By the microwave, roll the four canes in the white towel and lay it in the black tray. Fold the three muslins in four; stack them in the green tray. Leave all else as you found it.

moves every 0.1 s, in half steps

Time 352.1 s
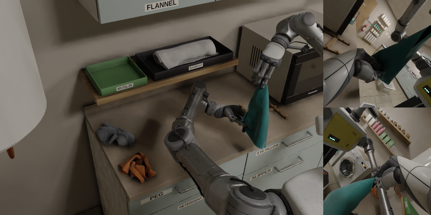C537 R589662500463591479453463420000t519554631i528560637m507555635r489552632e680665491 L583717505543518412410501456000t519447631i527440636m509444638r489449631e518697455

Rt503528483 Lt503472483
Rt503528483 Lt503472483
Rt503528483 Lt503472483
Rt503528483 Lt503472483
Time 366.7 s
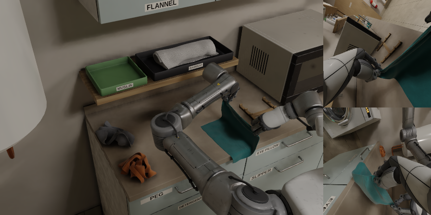C537 R596722504468580551411494455000t520556630i527562638m507554634r489552632e720686475 L570717550488594533411505455000t520445631i528439636m506445637r489449631e504679453

R485510487506500489500t503526484 L477512486505500491500t503473483
R483512486506500487500t503526484 L477516486505500491500t503473483
R483514486506500487500t503526484 L475518486506500489500t503473483
R481516486504500487500t503526484 L473520487506500489500t503473483
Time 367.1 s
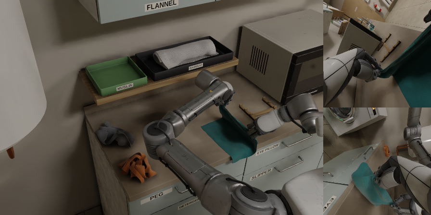C537 R593725502475581554411503455000t520556630i527562638m507554634r489552632e714688478 L566720548495593536412513455000t520445631i528439636m506445637r489449631e498683448

R481516486504500487500t503526484 L473520487506500489500t503473483
R479516487507500485500t503526484 L475520486506500487500t503473483
R481516488507502485500t503526484 L473520485508500488500t503473483
R481516486506502487500t503526484 L475520486507500490500t503473483
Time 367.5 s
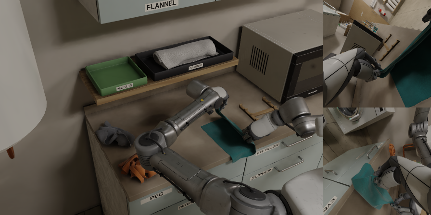C537 R590728501482580557411512455000t520556630i527562637m507554634r489552632e707689482 L562724546502592539413521456000t520445631i528439636m506445637r489449631e492690442

R483516486506500489500t503526484 L477520486506500489500t503473483
R485516487506500487500t503526484 L478520489506500489500t503473483
R485516489506500487500t503526484 L478520489506500489500t503473483
R485516489506500487500t503526484 L478520489505500491500t503473483e485518476
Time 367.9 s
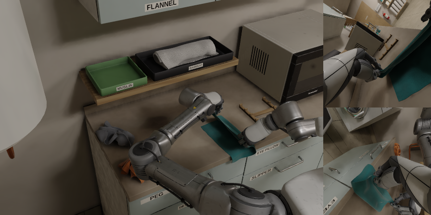C537 R586732499489579560413522456000t520556630i528562637m507554634r489552632e700690485 L557729544510590543415530457000t520445631i528439636m506445637r489449631e487695437

R487516487506500489500t503526484 L479520487505500491500t503473483e486516479
R487516487506500489500t503526484 L481520488505500491500t503473483
R489518488506500489500t503526484 L482522490505500491500t503473483
R487516489506500489500t503526484 L483520493505500491500t503473483
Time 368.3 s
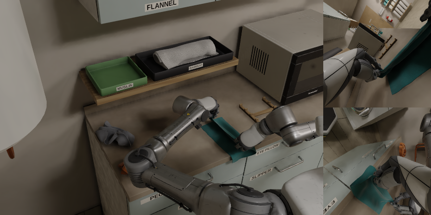C537 R583736497495577564415530457000t520556630i528562637m507554634r489552632e693692486 L553733542515588546417537458000t520445631i528439636m506445637r489449631e484698432

R488516490506500489500t503526484 L484522491505498491500t503473483
R488516490506500489500t503526484 L484520491505498491500t503473483
R488518490506500489500t503526484 L485522489505500491500t503473483
R488516490505500491500t503526484 L486520491505500491500t503473483
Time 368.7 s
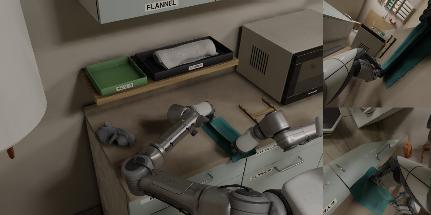C537 R581739496500575566417537458000t520556630i528562637m507554634r489552632e686693488 L550738540521585549420543459000t520445631i528439636m506445637r489449631e482703428

R490514491505500491500t503526484 L488520492504500493500t503473483
R494512492502500492500t503526484 L490514493504500495500t503473483
R496508492502500494500t503526484 L493510496503500497500t503473483
R499504496t503526484 L497504497t503473483
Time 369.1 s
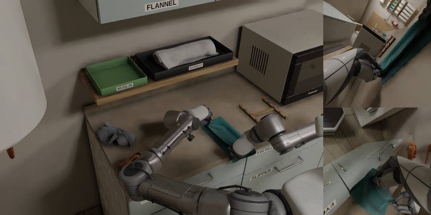C537 R579741495503573568419542459000t520556630i528562637m507554634r489552632e682693489 L549740539524583550421547460000t520445631i528439636m506445637r489449631e481706425

R503502497t503526484 L501502498t503473483
Rt503526484 Lt503473483
Rt503526484 Lt503473483
Rt503526484 Lt503473483
Rt503526484 Lt503473483
Rt503526484i492473488 Lt503473483
Rt502521488i493475489m499492496r500501500 Lt502478487i493521490m499513492r500498501
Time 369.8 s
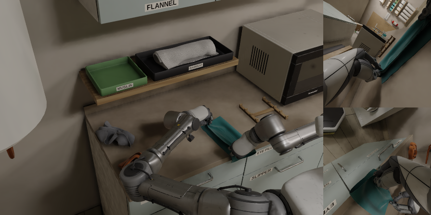C537 R579742495503573568419542459000t520556630i528562637m507554634r489552632e681693489 L549741539524583550421547460000t520445631i528439636m506445637r489449631e481706425

Rt499504498i495487495m499499499r500505500 Lt499495497i495511496m500504496r500494501
Rt497487503i496497497m499506500r500508500 Lt497511503i496501499m502495498r500492500
Rt497483504i497499498m500507501r500508500 Lt497517504i494497500m504491500
Rt496481504i497498497m500508501r500506500 Lt496519505i496499499m502492500r500493500
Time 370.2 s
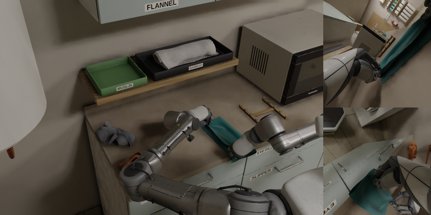C537 R579742495504573568419542459000t519551631i526564637m506557635r489557631e681693489 L549741539524583550421547460000t519448631i527437636m505443635r489443631e481706425

Rt497486503m500505501 Lt497515503m502494500
Rt499496501m500501500r500502500 Lt499504501m501499500
Ri501502501m500501500r500503500 Lt500499500i500499501r500498500
R501498498t500501500i501503501m500502500r500503500 Lt500499499i501497500m499499500r500496500
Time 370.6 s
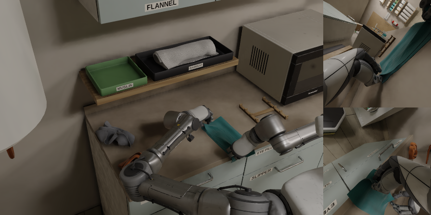C537 R579742495504573568419542459011t516536635i524562634m506563635r489562631e681693489 L548741539524583551421547460011t516464635i524438635m507437636r489438631e481706425

Rm500502500 L501496496i501498500r500497500
hold
Rt500501500m500499500
Rt500497499i500503500m500503500r500503500 L503496499t500503500i500497500m500497500r500497500
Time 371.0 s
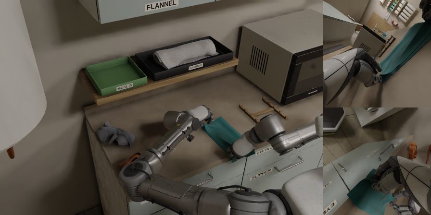C537 R579742495504573568419542459012t516536635i525564635m506565635r489565631e681693489 L548741539524583551421547460012t516464634i525436635m506435635r489435631e481706425

R503496499
Rr500503500 Li500497500
Rt500499500m500501500r500501500 Li500499500
R501498496t499497500i500503500m500503500r500503500 L501496496t500503500i500497500m500497500r500497500
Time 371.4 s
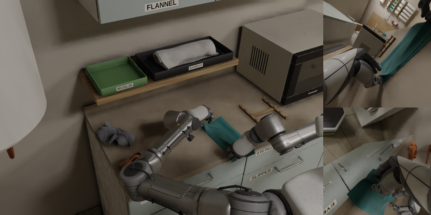C537 R579742495504573568419542459018t516534634i525567635m506568635r489568631e681693489 L548740539524583551421547460018t516466634i525433635m506433635r489432631e481706425

Rt500499500i500501500m500501500r500501500 Lt500501500i500499500m500499500r500499500
R501496496t499496500i500504500m500504500r500504500 L501496498t499503500i500496500m500496500r500496500
Rt499495500i500505500m500504500r500505500 L501496498t499504500i500495500m500495500r500495500
R501496498t499496500m500504500
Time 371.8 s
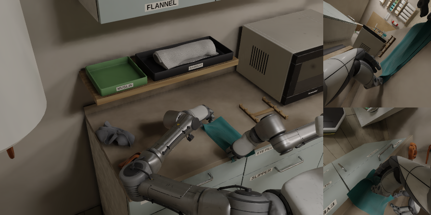C537 R579741494504573568419542459027t515529634i525572635m506572635r489573631e681693489 L548740539524583551421547460026t515470634i525428635m507428635r489427631e481706425

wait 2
Li500501500
Rt500499500i500501500m500501500r500501500 L503496499t500501500i500499500
R501496498i499500500r500501500 Li500501500
R501496496t500498500i500502500m500502500r500502500 L501494496t500502500i500498500m500499500r500499500
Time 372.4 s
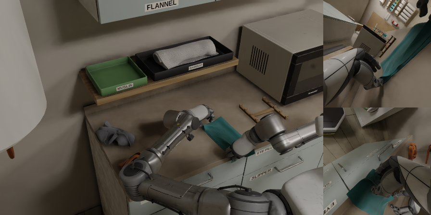C537 R579741495504573568419542459031t515528634i525574635m506574635r489575631e681693489 L548740539524583551421547460030t515472634i525426635m507426636r489426631e481706425

R499496496t500499500i500501500m500501500r500501500 Lt500501500i500499500
R499496496t500498500i500502500m500502500r500502500 L499496496t500502500i500498500m500498500r500498500
Rt500498500 Lt500501500r500499500
R501496498
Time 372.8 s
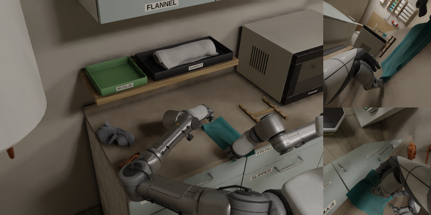C537 R579741494504573568419542459035t514525634i525576635m506576636r489577632e681693489 L548739539524583551421547460034t514474634i525425635m507424636r489424631e481705424

hold
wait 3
L503496499
L504496499
hold
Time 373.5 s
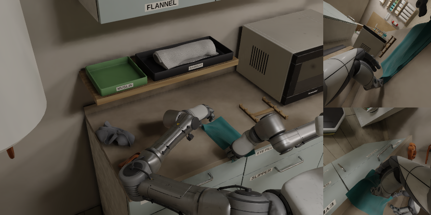C537 R579740494504573568419542459035t514525634i525576635m506576636r489577632e680693489 L548739539524583551421547460034t514474634i525424635m507424636r489424631e481705424

hold
hold
R502492494500502500500t500499500i500501500m500501500 L499494496
R501486492t500498500i500502500m500502500r500501500 L496490494501500498500t500501500r500499500
R498478487497504503500 L488482490499502497500
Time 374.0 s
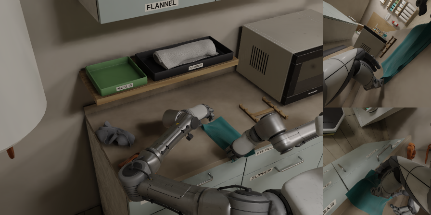C537 R579739493504573568419542460038t514524634i525578635m506578636r489578632e680692489 L547738538525583551422548460034t514474634i525424635m507424636r489423631e480705424

R495472484496508505500r500502500 L485476487499502496500i500499500
R496468480494510504500t500499500i500501500m500501500 L481472486499502496500
R496468480494510504500t500498500i500501500m500501500r500502500 L480476485497502495500
R497474482494510506500i500501500m500501500 L481476486497502497500
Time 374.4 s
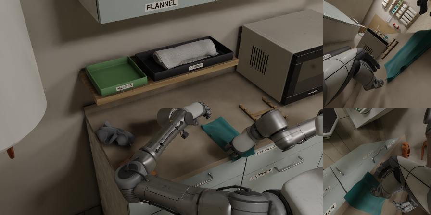C537 R577733489506576564414537464041t514522634i525579635m506579636r488580632e678690490 L543733536528582549423550461035t514475634i525423635m507424636r489423631e477703421

R499480485494510506500i500501500m500501500 L485480487497502497500m500499500
R503490490494512506500 L487482487497502497500
R504494493493514508500i500501500m500501500 L490488486497502497500
R506498496493514510500 L492490485497502497500
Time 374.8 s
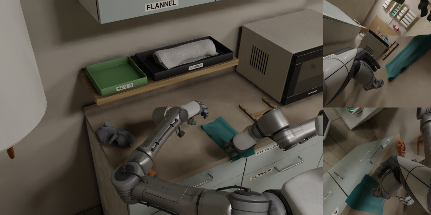C537 R578731487507580560410531470042t514522634i525580636m507580636r488580632e679691489 L540731533531583547423551461035t514475634i525423635m507423636r489423631e475702419

R506500496493516510500t500499500i500501500r500501500 L492490485
R508498496492518512500 L493490483496502499500
R508498496492520512500m500501500 L492490480496502499500t500501500e493490496
R508500496489522513500 L494490479497502497500
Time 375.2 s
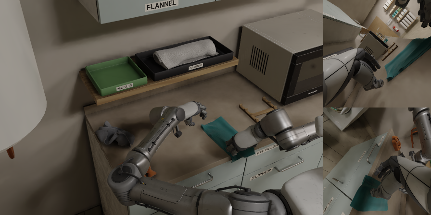C537 R579731487508584553404521481044t514521634i525581636m507581636r488581632e681695488 L538729530532583545424551460036t514475634i525423635m507423636r489423631e473701417

R508500496489522515500t500499500i500501500r500501500 L494490479497502497500
R509500497490522518500 L494490479497502497500
R509500499490524518500 L497490478496502499500
R511500499489526520500 L497492476496502499500
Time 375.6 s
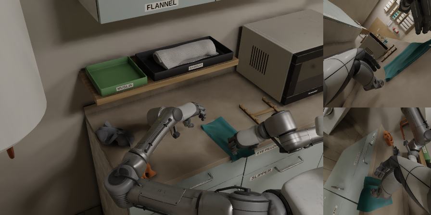C537 R580732486506589545400508497045t514520634i525581636m507581636r488582632e684702485 L537727525534584542424551460036t514476634i525423635m507423636r489423631e471700414

R511500497491526520500t500499500m500501500 L495490475497502497500
R511500497493526521500 L496490473495502496500
R511500497493526523500i500501500r500501500 L498492474i500499500r500499500
R511502497493526523500 L498492474496502499500
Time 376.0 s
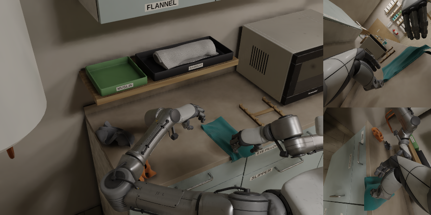C537 R582732486499592538402493516046t514520634i525582636m507582636r488582632e689711481 L536726520536584540425552460036t514476634i525423635m507423636r489422631e469699410

R511502497495526523500 L498492474495502496500
R511502497496526524500 L498492472
R511504497496526524500t500499500m500501500 L498492472497500497500
R511504497498524525500 L498492472497500497500
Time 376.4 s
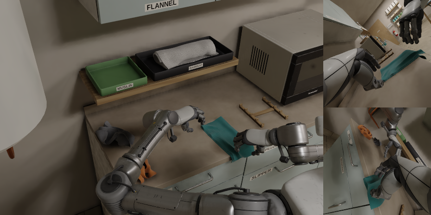C537 R583733486490593536409477534047t513519634i525582636m507583636r488583632e692722474 L535725515539584537426553459037t514476634i525423635m507423636r489422631e467698406

R513502498500524525500i500501500r500501500 L500494473494502498500t500501500m500499500
R513502498502524526500 L500494473494502498500e492490487
R511504497502524526500 L502492473e492490487
R509504497503524524500 L500494475497500497500e494494487
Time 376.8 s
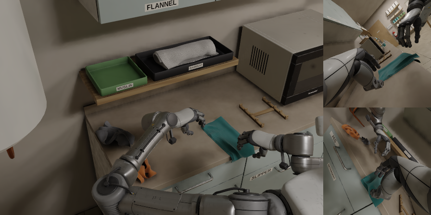C537 R585733486479590539422461549048t513519634i525583636m507583636r488584632e694734464 L535724509540585535426552458038t514476634i525423635m507422636r489422631e465696402

R511504497505522523500t500499501i500501500m500501500r500501500 L500494475497502497500
R509504497506520521500t500499500 L500494475497502497500
R509506497506520521500t500499500e501544452 L502494475
R509504497508520521500e498540453 L502494475496500499500
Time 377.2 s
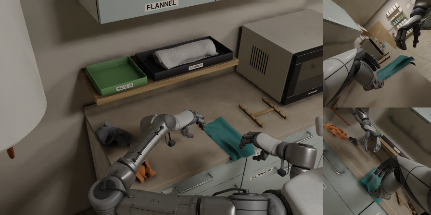C537 R587734486472584546437448558050t513518634i525584636m507584636r488584632e694744454 L535723504542585533427553457038t514476634i525423635m507422636r489422631e463695398

R509504497508518520500t500499500e499540451 L501494477496500499500
R509504497509516518500e497536451 L502494480497502497500
R509504497510516516500i500501500m500501500r500501500e496532453 L502496480
R509504497510516514500e495528456 L502496482496500499500
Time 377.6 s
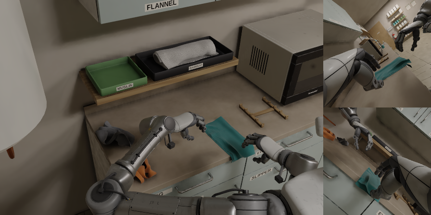C537 R588735486468578554452437561051t513517634i525584636m507584636r488585632e694752443 L535722500543585531427553456038t514476634i525423635m507422636r489422631e462694395

R507502498510514514500t500499500 L502496482496500499500i500499500r500499500
R507502498508512513500 L504496482
R507502498507512511500i500501500r500501500 L503496484
R505502497508510509500 L502496486498500499500
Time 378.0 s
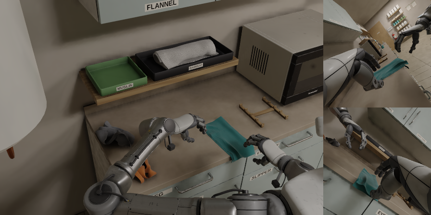C537 R589735486467572562463430561052t513517634i525585636m507585636r488586631e693757435 L535722497544585529428553456038t514476634i525422635m507422636r489421631e461693392

R505502497508508509500t500499500m500501500 L502496488
R505502497506506506500 L503498490
R504502499504506506500 L502498492t500501500m500499500
R503500499 L502498494
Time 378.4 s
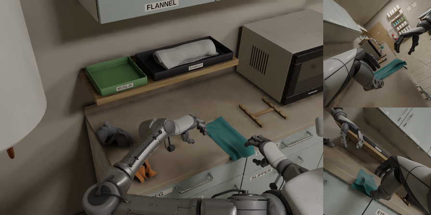C537 R589736486466567566469426560054t513516634i525586635m507586636r488586631e693759431 L535722495544585529428553455039t514477634i525422635m507422636r489421631e460692391

R503498499501502503500 L501496496499500497500
L503496497
hold
hold
L503498499
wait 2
R503500499
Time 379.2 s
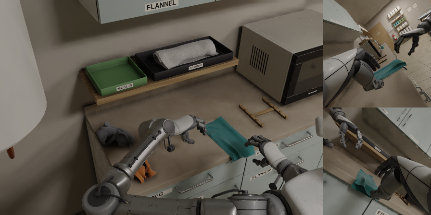C537 R589736486466567566470426560054t513516634i525586635m507586636r488586631e692760430 L535722495545585528429553455040t514477634i525422635m507421636r489421631e460692391

R504500499
hold
hold
hold
R503502499502500501500t500499500i500501500m500501500r500501500
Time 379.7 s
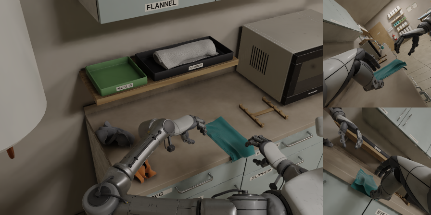C537 R590736486466567566470426560054t513516634i525586636m507586636r488586631e693760430 L535722495545585528429553455040t514477634i525422635m507421636r489421631e460692391

R503506499504500501500
R502512501507500504500i500501500r500501500
R501518503509500505500t500499500i500501500m500501500r500501500
R501524504511500506500
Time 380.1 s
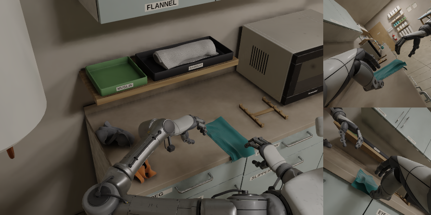C537 R590738486465563569471423557056t513515634i525587635m507587636r488587631e695760427 L535722495545585528429553455040t514477634i525422635m507421636r489421631e460692391

R500528506513500506500t500499500i500501500r500501500e517500487
R502528507515500507500e516498488
R502528507515500507500t500499500i500501500m500501500r500501500
R499526508512500508500
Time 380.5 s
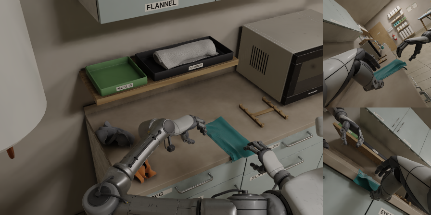C537 R589745488463554576476416548057t513514634i525588635m507588636r488588631e698760424 L535722495545585528429553455040t514477634i525422635m507421636r489421631e460692391

R498522508510498507500t500499500i500501500r500501500
R497516510511498506500
R499512510510500503500t500499500
R496506513508500502500
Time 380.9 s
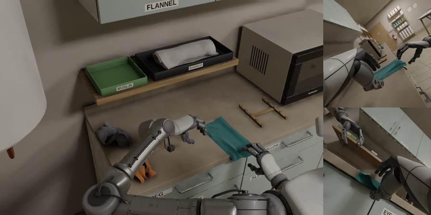C537 R588748491461547579478412542059t512513634i525588635m507588636r488589631e699760424 L535722495545585528429553455040t514477634i525422635m507421636r489421631e460692391

R493500517505500504500
R491498522503500503500
R490498524503500503500
R490498526504500501500
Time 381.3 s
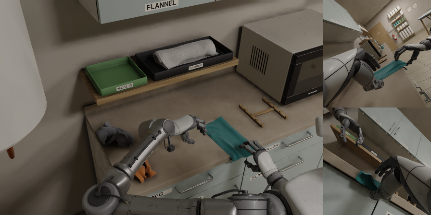C537 R586748495460544580480410539059t512513634i525588635m507588636r488589631e696760427 L535722495545585528429553455040t514477634i525422635m507421636r489421631e460692391

R490496524504500501500
R492498518
R494498511
R498498506
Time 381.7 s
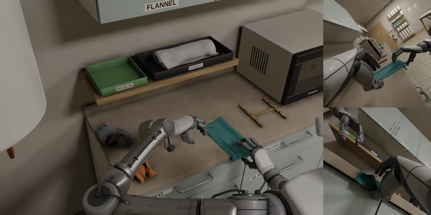C537 R584748499459543581481410538059t512513634i525588635m507588636r488589631e694759430 L535722495545585528429553455040t514477634i525422635m507421636r489421631e460692391

hold
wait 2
Rt500501500i500499500m500499500r500497500
R503498497t500506500i500497500m500498500r500494500
Rt500502500i500499500r500499500
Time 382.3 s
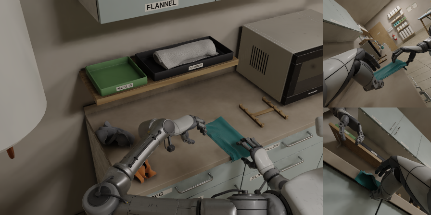C537 R584748499459543581481410538055t513516634i525587635m507587636r488585631e694759430 L535722495545585528429553455040t514477634i525422635m507421636r489421631e460692391

Rt500504500i500498500r500498500
R503496499t500508499i500495499m500496499r500496500
R503494497t500502500i500497500m500497500r500498500
R504494495t500503500i500495500m500495500r500497500
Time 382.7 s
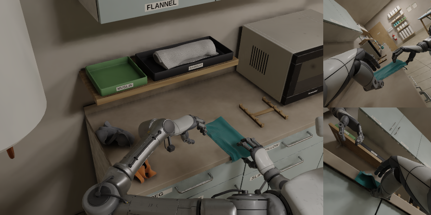C537 R584747499459543581481410538047t514520634i525583635m507583635r488583631e694759430 L535722495545585528429553455040t514477634i525422635m507421636r489421631e460692391

R504494495t500503500i500498500m500498500r500496500
R504494495t500501500i500499500r500498500
R506494496t500503500i500497500m500496500r500497500
R506494496t501504500i500496500m500495500r500495500
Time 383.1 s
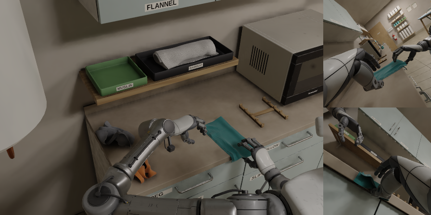C537 R584746499459543581481410538043t514522634i525581635m507581635r488580631e694759429 L535722495545585528429553455040t514477634i525422635m507421636r489421631e460692391

R506494496m500495500
R504496495t501504500i500496500m500495500r500495500
R504498495t501503500i500496500m500495500r500497500
R504498495t500503500i500496500m500495500r500495500
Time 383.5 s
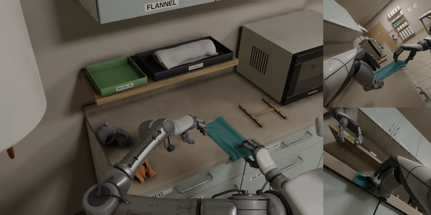C537 R585746498459543581481410538031t515527634i525575635m507573635r488573631e695760429 L535722495545585528429553455040t514477634i525422635m507421636r489421631e460692391

R506498494t501503500i500496500m500495500
Rt501503500i500496500m500495500r500495500
R506500496t501504500i500496500m500496500
R504498495i500496500m500495500r500495500
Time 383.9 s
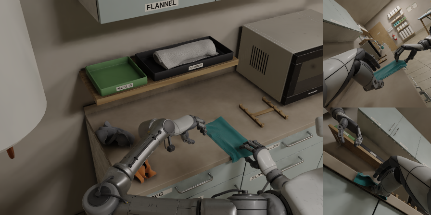C537 R586746497459543581481410538023t515530634i525570635m507568635r488568632e696760428 L535722495545585528429553455040t514477634i525422635m507421636r489421631e460692391

R504498495t501504500i500496500m500496500
R504498495t501504500i500496500m500495500r500495500
Ri500496500m500496500
R503498497t501504500i500496500m500495500r500494500
